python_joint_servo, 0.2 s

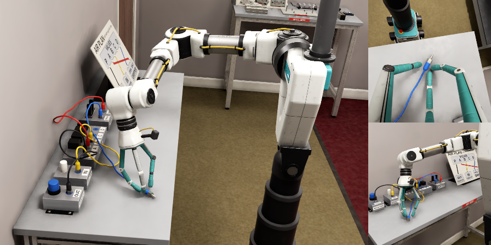R joints 86 17 -99 99 102 -72 26, 460 105 24, -28 20 -94, 61 79 -2, 22, tips 0 -31 199, 10 6 200, -9 5 199. Torso joints 385. Base. Camera 284 1252 894, 5 -88 -47, -99 -9 7
arm.servo_j([1.496, 0.294, -1.727, 1.723, 1.775, -1.249, 0.455])
arm.gripper.move(0.022)
arm.move_thumb(0.000, -0.031, 0.199)
arm.move_index(0.010, 0.006, 0.200)
arm.move_middle(-0.009, 0.005, 0.199)
torso.move(0.385)
base.move(0.000, 0.000, 0.000)

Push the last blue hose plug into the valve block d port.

arm.servo_j([1.479, 0.284, -1.737, 1.707, 1.763, -1.247, 0.441])
arm.gripper.move(0.023)
arm.move_index(0.009, 0.006, 0.200)
arm.move_middle(-0.010, 0.006, 0.200)
